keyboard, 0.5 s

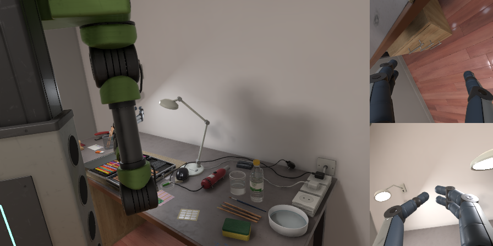R -258 233 1123, 43 -39 81, 89 30 -33, 12, tips 0 -13 143, 12 15 145, -12 15 145. L -813 562 1144, -11 88 47, 20 48 -86, 126, tips 0 75 145, 12 -74 147, -12 -74 147. Camera 1252, -3 28 96, 100 9 0

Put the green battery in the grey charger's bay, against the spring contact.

R> d26 f94 s8 k34 j3 z9 thumb 0 -12 5 index 0 7 3 middle 0 7 3
